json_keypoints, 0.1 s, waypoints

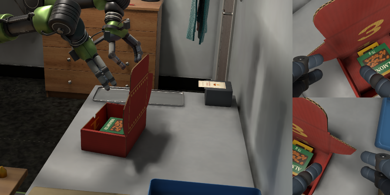R 511 -245 1051, 54 6 -84, 36 -92 17, 53, tips 0 -35 146, 12 35 147, -12 34 147. L 536 8 1036, 50 -20 -84, -64 -74 -20, 50, tips 0 34 145, 12 -32 147, -12 -33 146. Camera 769 -1384 1486, -11 92 -38, 99 14 3
{"right": {"points": [446.3, -252.1, 1151.8, 498.2, -211.6, 1045.2, 524.5, -278.2, 1057.4], "thumb": [0.0, -35.3, 145.6], "index": [11.5, 34.8, 146.9], "middle": [-11.5, 34.2, 146.7]}, "left": {"points": [475.7, 31.9, 1136.4, 513.8, -18.5, 1028.5, 558.2, 33.5, 1042.5], "thumb": [0.0, 34.3, 145.3], "index": [11.5, -32.4, 146.5], "middle": [-11.5, -32.9, 146.4]}}

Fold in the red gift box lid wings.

{"right": {"points": [463.5, -230.3, 1157.4, 513.3, -189.1, 1050.1, 545.9, -251.6, 1065.5], "thumb": [0.0, -35.5, 145.6], "index": [11.5, 34.7, 146.9], "middle": [-11.5, 33.6, 146.3]}, "left": {"points": [504.6, 52.7, 1156.8, 540.0, -0.2, 1048.7, 590.0, 50.4, 1065.0], "thumb": [0.0, 35.3, 145.4], "index": [11.5, -34.3, 146.6], "middle": [-11.5, -33.9, 146.5]}}
